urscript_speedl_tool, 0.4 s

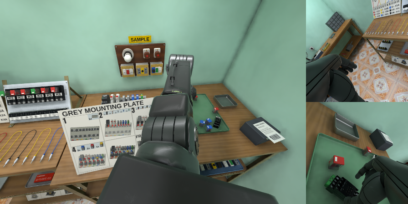R 255 545 631, -1 100 1, 87 1 -49, 27, tips 13 12 104, 13 67 106, 5 36 62, -8 34 56, -18 33 50. L -507 244 -214, 0 100 0, 97 0 -26, 81, tips 13 10 103, 18 -89 104, 3 -90 105, -11 -90 102, -24 -88 86. Base. Head -75 43. Camera 1404, 0 68 73, 100 0 0

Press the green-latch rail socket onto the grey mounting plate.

speedl(in_tool([0.002, 0.002, 0.040, 0.00, -0.01, 0.00]), a=5) # right
rq_move(169) # right
set_thumb([0.000, 0.000, 0.000]) # right
set_index([0.000, 0.000, 0.000]) # right
set_middle([0.000, 0.000, 0.000]) # right
set_ring([0.000, 0.000, 0.000]) # right
set_little([0.000, 0.000, 0.000]) # right
speedl(in_tool([-0.001, 0.000, 0.000, 0.00, 0.00, 0.00]), a=5) # left
rq_move(0) # left
set_thumb([0.000, 0.000, 0.000]) # left
set_index([0.000, 0.000, 0.000]) # left
set_middle([0.000, 0.000, 0.000]) # left
set_ring([0.000, 0.000, 0.000]) # left
set_little([0.000, 0.000, 0.000]) # left
set_base([0.000, 0.000, 0.000])
set_head([0.00, 0.00])
